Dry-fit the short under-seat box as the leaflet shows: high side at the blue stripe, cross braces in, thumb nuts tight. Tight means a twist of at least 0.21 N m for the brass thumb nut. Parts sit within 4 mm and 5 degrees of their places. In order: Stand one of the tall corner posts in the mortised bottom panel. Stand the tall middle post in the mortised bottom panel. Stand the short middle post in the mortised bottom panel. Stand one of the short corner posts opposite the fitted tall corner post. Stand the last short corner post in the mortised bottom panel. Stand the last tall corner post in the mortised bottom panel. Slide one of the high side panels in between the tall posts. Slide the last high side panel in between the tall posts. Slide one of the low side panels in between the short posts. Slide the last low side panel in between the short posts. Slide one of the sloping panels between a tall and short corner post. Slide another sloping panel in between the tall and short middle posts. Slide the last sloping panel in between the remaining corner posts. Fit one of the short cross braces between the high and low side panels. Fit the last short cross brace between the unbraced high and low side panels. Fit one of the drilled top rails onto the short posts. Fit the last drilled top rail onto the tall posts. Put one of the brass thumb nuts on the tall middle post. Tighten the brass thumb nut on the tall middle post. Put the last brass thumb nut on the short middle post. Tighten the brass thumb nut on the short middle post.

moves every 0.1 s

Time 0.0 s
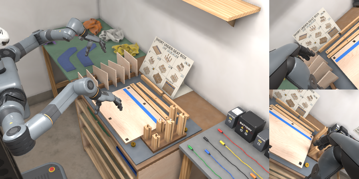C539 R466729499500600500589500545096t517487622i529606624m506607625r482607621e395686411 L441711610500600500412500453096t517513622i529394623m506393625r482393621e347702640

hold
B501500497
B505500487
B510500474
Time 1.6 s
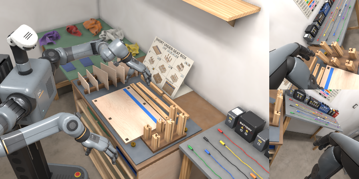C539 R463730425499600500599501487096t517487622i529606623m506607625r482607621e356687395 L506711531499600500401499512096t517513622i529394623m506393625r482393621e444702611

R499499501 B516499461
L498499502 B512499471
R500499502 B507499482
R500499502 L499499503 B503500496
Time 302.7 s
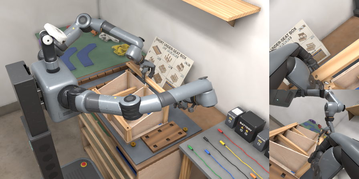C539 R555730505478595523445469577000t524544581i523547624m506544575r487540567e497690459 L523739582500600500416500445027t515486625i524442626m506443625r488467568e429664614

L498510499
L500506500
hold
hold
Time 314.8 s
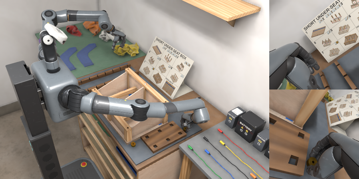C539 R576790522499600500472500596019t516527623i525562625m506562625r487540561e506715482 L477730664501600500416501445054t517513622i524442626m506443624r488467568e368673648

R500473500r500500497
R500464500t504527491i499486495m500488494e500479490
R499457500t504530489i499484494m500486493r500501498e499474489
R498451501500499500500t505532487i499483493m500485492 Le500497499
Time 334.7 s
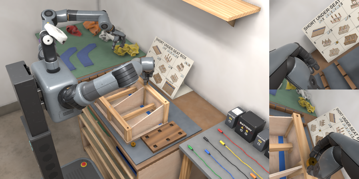C539 R518746580499600499521502598020t516527623i525563624m506563624r487542556e489658479 L477730664501600500416501445054t517513622i524442626m506443624r488467568e368672648

R500500500500526499500
R500500499499526500500e481479517
R500500499499530500500e504504496
R501500499500534500500t504516496i499494498m500492497r500501500e516517490
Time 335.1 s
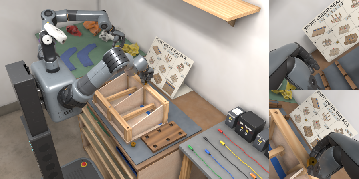C539 R518746580499600498558503581020t516527623i525563624m506563624r487542556e482650486 L477730664501600500416501445054t517513622i524442626m506443624r488467568e368672648

R502500499501535499500t504518495i499493498m500491497e517518496
R501500500500535499500e516517504
R499500501500534500500e511512514
R499501501500534500500m500491496
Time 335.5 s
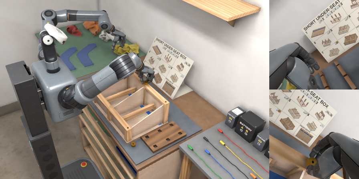C539 R519745580499600499591501542020t517527624i525563624m506563624r486543556e488656487 L477730664501600500416501445054t517513622i524442626m506443624r488467568e368672648

R500500500500535500500
R500500500499535500500
R500501500499534500500
R500501500500534500500e493498534
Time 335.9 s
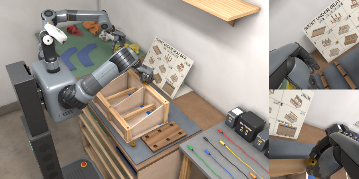C539 R519746580499600499600500491020t517527624i525563624m506562624r486543556e487655500 L477730664501600500416501445054t517513622i524442626m506443624r488467568e368672648

R500500500500535500500
R500500500499535500500
R500500500499534500500
R500501500500534500500e495509528
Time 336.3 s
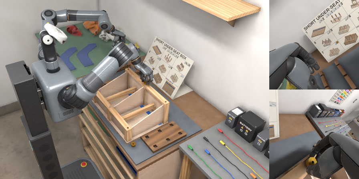C539 R519746580500600499582500443020t517527624i525563624m506562624r486543556e485657513 L477730664501600500416501445054t517513622i524442626m506443624r488467568e368672648

R500500500500534500500
R500500500499535500500e494510526
R501501500499534500500
R501500500500534500500e498513520
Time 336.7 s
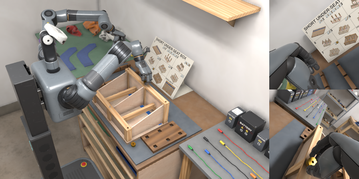C539 R519746579500600499543499410020t517527624i525563624m506562624r486543556e483661524 L477730664501600500416501445054t517513622i524442626m506443624r488467568e368672648

R500500500500534500500
R501501499500534500500e499514516
R500501499500534501500e485506525
R500500499500528500500e475501530
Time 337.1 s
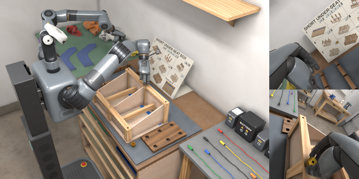C539 R519746579499600499493499400020t517527624i525563624m506562624r486543556e481666532 L477730664501600500416501445054t517513622i524442626m506443624r488467568e368672648

R500500501500515499500t501517495
hold
Rt501513496i500494498m500493497
Rt501512497
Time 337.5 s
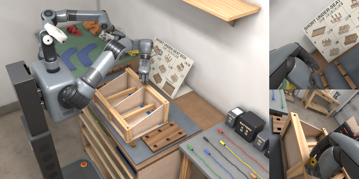C539 R519746579500600499480499402020t516527623i525563624m506562624r486543556e477666537 L477730664501600500416501445054t517513622i524442626m506443624r488467568e368672648

hold
R500500501i500496499m500494498
Rt501506499i500498500m500497499e498500502
Rt500500499i500500501m500500501
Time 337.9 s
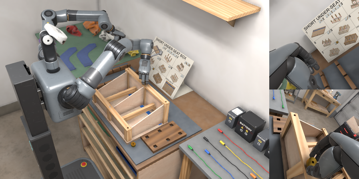C539 R519746579500600499480499402021t516526623i525563624m506563624r486543556e476666537 L477730664501600500416501445054t517513622i524442626m506443624r488467568e368672648

Rt500499500i500501500m500501500
Rt500498500i500501500m500501500
R500500500t500498500i500502499m500502499
Rt500497500i500503500m500503500
Rt500494500i501508500m500511500r500498504
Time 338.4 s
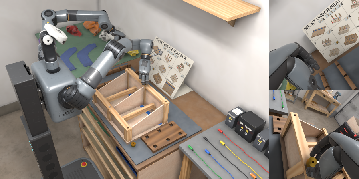C539 R519746579500600499480499402027t516523623i525566624m506565624r486543556e476666537 L477730664501600500416501445054t517513622i524442626m506443624r488467568e368672648

Rt501496500m500509500r500499505
Rt501498500i501506500r500499505
Rr500499506
R500497499500494500500r500499505
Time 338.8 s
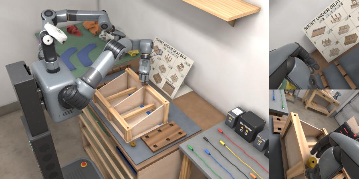C539 R519746579500600499480499402038t517519623i526573624m506574624r487541562e476666537 L477730664501600500416501445054t517513622i524442626m506443624r488467568e368672648

R500492499500483500500r500499504e501489490
R500489500500469500500
R500490500501457501500r500500501
R499492500501451500500
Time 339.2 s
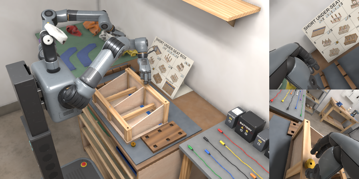C539 R519742579499600499522499402038t517519623i526574624m506574624r487540566e475659531 L477730664501600500416501445054t517513622i524442626m506443624r488467568e368672648

R499495500500448500500e490470473
R499497501500447500500e492473469
R500499500500447500500e506482458
R500501500501448500500e520493448
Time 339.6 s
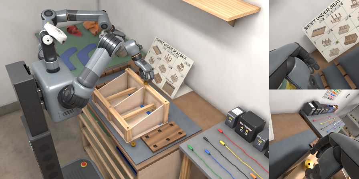C539 R519740580499600498584500446038t517519623i526574624m506574624r487541566e473648517 L477730664501600500416501445054t517513622i524442626m506443624r488467568e368672648

R500501500501447501500e526502442
R499501499501447501500e531513438
R499500499501447501500e532524436
R500500499501447500500
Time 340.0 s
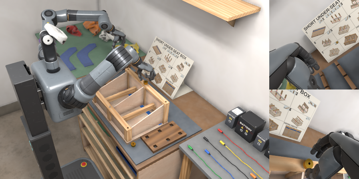C539 R518741580499600498597502523038t517519623i526574624m506574624r487541566e485653492 L477730664501600500416501445054t517513622i524442626m506443624r488467568e368672648

R500500499501447500500e518529448
R500500499501451501500
R502500498501458501500
R502500499501462501500
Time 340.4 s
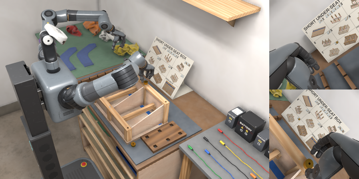C539 R518740580500600498558502582038t517519623i526574624m506574624r487541566e490662475 L477730664501600500416501445054t517513622i524442626m506443624r488467568e368672648

R501500500501463501500e509517489
R501500500501463501500e515527491
R502501498500464500500e518535495
R502501498499461500500e520542501
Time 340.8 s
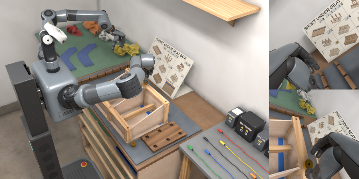C539 R518740580500600498506502600038t517519623i526574624m506574624r487541566e496672471 L477730664501600500416501445054t517513622i524442626m506443624r488467568e368672648

R501500499500456501500e520541511
R500500499500452502500
R499500499500449501500
R499501500499448501500
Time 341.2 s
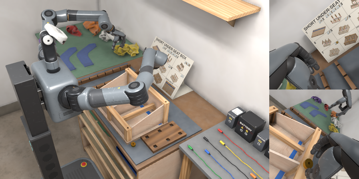C539 R518740579500600499441501581038t517519623i526574624m506574624r487541566e503687480 L477730664501600500416501445054t517513622i524442626m506443624r488467568e368672648

R500501500499447501500e507516550
R500501500499447501500
R500501500499446500500e497506556
R500501500499446500500e492501555
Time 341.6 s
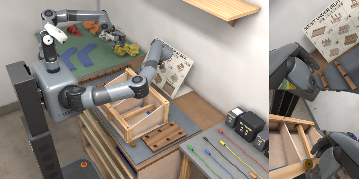C539 R519741579499600500401499515038t517519623i526574624m506574624r487541566e505692501 L477730664501600500416501445054t517513622i524442626m506443624r488467568e368672648

R500501500499446499500e489500549
R499504500498449499500e483484544
R499506500498452499500e477468539
R501506499499457499500e478470530
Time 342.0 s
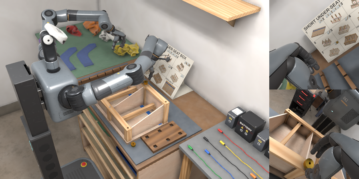C539 R518742580499600500418499443038t517519623i526574624m506574624r487541566e498686519 L477730664501600500416501445054t517513622i524442626m506443624r488467568e368672648

R501509498499463499500e486485518
R501510499499472499500e494496509
R501506499499486499500
hold
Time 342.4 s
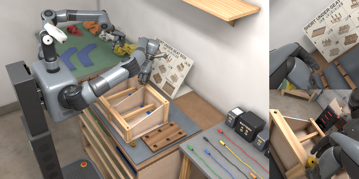C539 R518746579499600499447499415038t517519623i526574624m506574624r487541566e495682524 L477730664501600500416501445054t517513622i524442626m506443624r488467568e368672648

hold
R500499500
hold
Rt500501500i500499500m500499500
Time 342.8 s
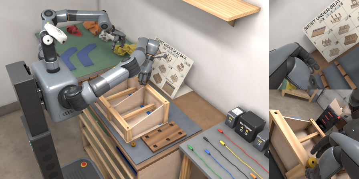C539 R519746579499600499447499415038t517519623i526574624m506574624r487541566e495682524 L477730664501600500416501445054t517513622i524442626m506443624r488467568e368672648

Rt500504500i500496500m500496500
hold
Rt500504500i500496500m500496500
Rt500503500i500496500m500496500
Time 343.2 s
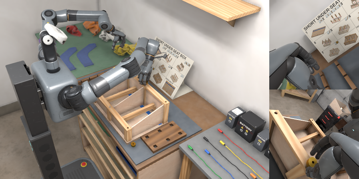C539 R519746579500600499447499415030t517523623i526569624m506570624r487541566e495682524 L477730664501600500416501445054t517513622i524442626m506443624r488467568e368672648

Rt500503500i500496500m500496500
Rt500503500i500496500m500496500
Rt500504500i500496500m500496500
Rt500499500i500496500m500496500
Ri500501500m500496500
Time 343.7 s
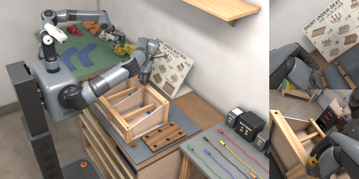C539 R519746579500600499447499415024t517524624i525564625m506565624r487541566e495682524 L477730664501600500416501445054t517513622i524442626m506443624r488467568e368672648

Rt500505499i500498499m500499499
Rt501514497i500496499m500497499r500500498
Rt501517496i499493498m500496498r500500497
R500500500500510500500t501511498i500495499m500496499
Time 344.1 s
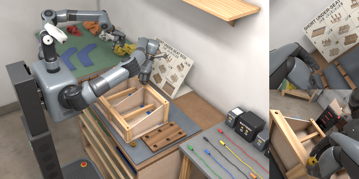C539 R519746579500600499446499416021t517528623i525564624m506565624r487541564e495682524 L477730664501600500416501445054t517513622i524442626m506443624r488467568e368672648

R500500500500524500500t501511498i500494499m500495498r500500497
R500500499500532500500m500494498r500500497e504501493
R500500499500534500500t502512497
R499500500500535500500t502514496i500494498m500493497r500500497
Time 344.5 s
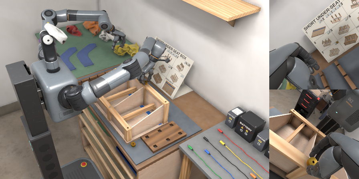C539 R519746579500600498414499450021t516527623i525564625m506565624r487541561e496683522 L477730664501600500416501445054t517513622i524442626m506443624r488467568e368672648

R500500499500535500500t502516495i499493497e506495481
R500500499500534500500t502516495i499492497m500492497r500501497
R499500500500534500500e510501469
R499499500501535500500r500501498e514508462
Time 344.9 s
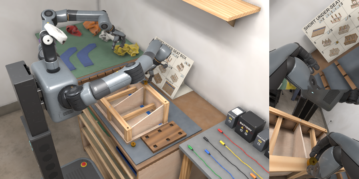C539 R518746579500600498400500499020t517528623i525563624m506565624r487542558e500682512 L477730664501600500416501445054t517513622i524442626m506443624r488467568e368672648

R500499499501535500500r500501498e513510459
R500499499500534500500e509508460
R500499500500534500500
R500499500500535500500
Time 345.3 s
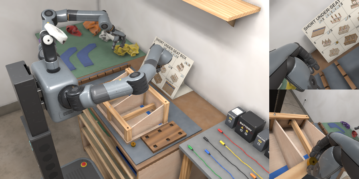C539 R518746579499600498413500549020t517528623i525563624m506565624r486542556e504685495 L477730664501600500416501445054t517513622i524442626m506443624r488467568e368672648

R500499500501534499500e496487468
R500499500501534499500
R500499500500534500500
R500499500500535500500e489481476
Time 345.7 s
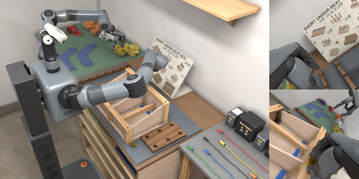C539 R518746579499600498448501586020t517528623i525563624m506565624r486542556e501679483 L477730664501600500416501445054t517513622i524442626m506443624r488467568e368672648

R500500500500535500500
R499499500500534499500
R499499500500534499500e483471492
R500500501500534499500
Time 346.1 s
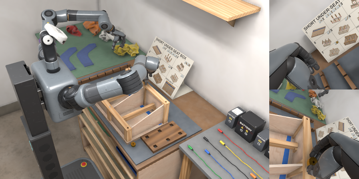C539 R518746579499600498498502600020t517528623i525563624m506565624r486542556e495669476 L477730664501600500416501445054t517513622i524442626m506443624r488467568e368672648

R500500501500533499500
R499500501500531500500e472457521
R500500500500528500500e470460526
R501499499499527499500e480476517
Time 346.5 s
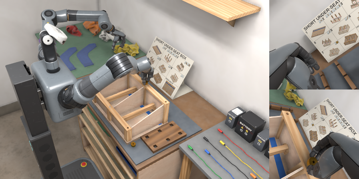C539 R518746580499600498541502591020t517528623i525563624m506565624r486542556e485653483 L477730664501600500416501445054t517513622i524442626m506443624r488467568e368672648

R500500499499529500500e498498501
R501500500500533500500e512513494
R502500499501535499500e516517497
R502500500500535499500e516517504
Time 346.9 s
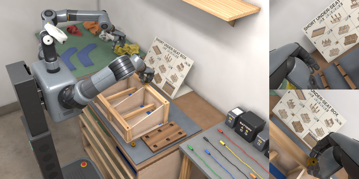C539 R519746579499600499579501562020t517528623i525563624m506565624r486542556e487655483 L477729664501600500416501445054t517513622i524442626m506443624r488467568e368672648

R501500501500535500500e513515512
R500500501500535500500
R500500500499535500500
R500500500499535500500
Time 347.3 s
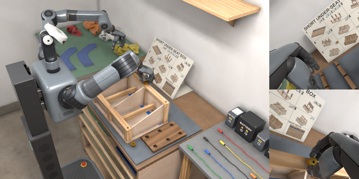C539 R519746580499600499599501514020t517528623i525563624m506565624r486542556e490658491 L477730664501600500416501445054t517513622i524442626m506443624r488467568e368672648

R500500500500535500500
R500500500500534500500
R500500500499534500500t503516496e493499533
R500500500499535500500
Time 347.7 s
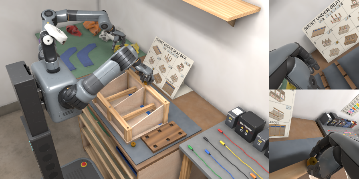C539 R519746580499600499593501463020t517528623i525563624m506565624r486542556e488658505 L477730664501600500416501445054t517513622i524442626m506443624r488467568e368672648

R500500500499535500500
R500500499499534500500
R500500499500534500500e494506527
R501500499500534500500e492505527
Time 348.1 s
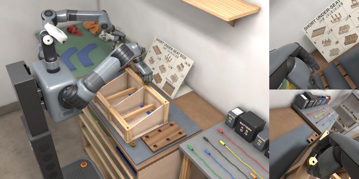C539 R519746580499600500563500422020t517528623i525563624m506564624r486542556e486660517 L477730664501600500416501445054t517513622i524442626m506443624r488467568e368672648

R500500499499534500500
R500500499499535500500
R500500500500535500500
R501500499500534500500e495511518
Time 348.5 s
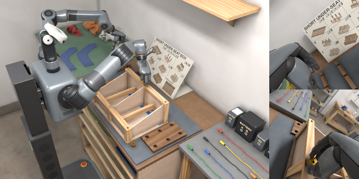C539 R519746579499600499515500401020t517528623i525563624m506564624r486542556e485665525 L477730664501600500416501445054t517513622i524442626m506443624r488467568e368672648

R500501498499533500500e481503527
R499500499499530500500e470499534
R499499501500519499500e477499524
hold
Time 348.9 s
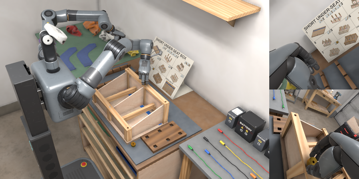C539 R519746579500600499479499402020t517528623i525563624m506564624r486542556e476666537 L477730664501600500416501445054t517513622i524442626m506443624r488467568e368672648

Rt502513496i500494498m500493497
Rt501511497i500496499m500495498r500501500
hold
hold
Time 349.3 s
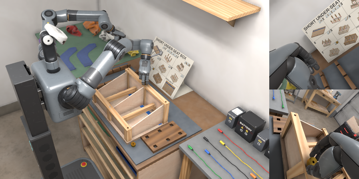C539 R519746579500600499480499402021t517527623i525564624m506565624r486543556e476666537 L477730664501600500416501445054t517513622i524442626m506443624r488467568e368672648

hold
hold
hold
Rt501508498i500496499m500496498
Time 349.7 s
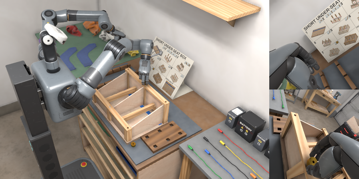C539 R519746579500600499480499402021t517527623i525564624m506565624r486543556e476666537 L477730664501600500416501445054t517513622i524442626m506443624r488467568e368672648

R499499500t500503500i500499500m500499500
Rt500499500i500501500m500501500
Rt500499500i500501500m500501500
Rt500499500i500502500m500502500
Rt500498500i500503500m500503500
Rt500494500i501506500m500506500r500499502
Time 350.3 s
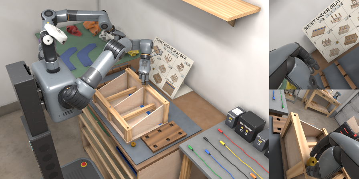C539 R519746579500600499480499402026t517525624i525566624m506567624r486543556e476666537 L477730664501600500416501445054t517513622i524442626m506443624r488467568e368672648

Rt500493500i501507500m500506500r500498505
Rt500496500m500505500r500497506
Rr500498507
R500499500500498500500r500499505
